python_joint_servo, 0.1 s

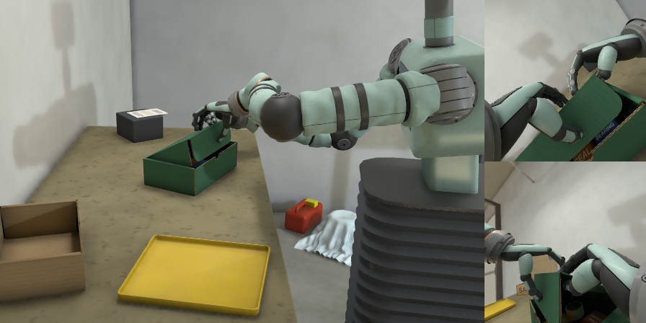R joints 35 19 -4 81 127 -56 -10, 579 -82 141, -1 98 -20, 82 13 56, 1, tips -2 33 101, 16 43 103, 4 51 105. L joints 84 33 -72 98 47 -79 99, 588 -41 125, 33 -11 -94, -89 28 -35, 52, tips 13 -7 104, 17 -69 106, 3 -74 105. Torso joints 219. Base. Camera 307 1300 537, 13 -93 -34, -99 -15 4
right.servo_j([0.605, 0.333, -0.075, 1.421, 2.213, -0.980, -0.174])
right.gripper.move(0.001)
right.move_thumb(-0.002, 0.033, 0.101)
right.move_index(0.016, 0.043, 0.103)
right.move_middle(0.004, 0.051, 0.105)
left.servo_j([1.458, 0.574, -1.262, 1.704, 0.822, -1.376, 1.727])
left.gripper.move(0.052)
left.move_thumb(0.013, -0.007, 0.104)
left.move_index(0.017, -0.069, 0.106)
left.move_middle(0.003, -0.074, 0.105)
torso.move(0.219)
base.move(0.000, 0.000, 0.000)

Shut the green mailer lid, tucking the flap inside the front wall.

right.servo_j([0.606, 0.339, -0.079, 1.425, 2.209, -0.981, -0.169])
right.gripper.move(0.000)
right.move_thumb(0.015, 0.064, 0.085)
right.move_index(0.017, 0.029, 0.096)
right.move_middle(0.004, 0.042, 0.100)
left.servo_j([1.439, 0.565, -1.273, 1.701, 0.741, -1.369, 1.760])
left.gripper.move(0.048)
left.move_thumb(0.013, -0.010, 0.104)
left.move_index(0.018, -0.068, 0.105)
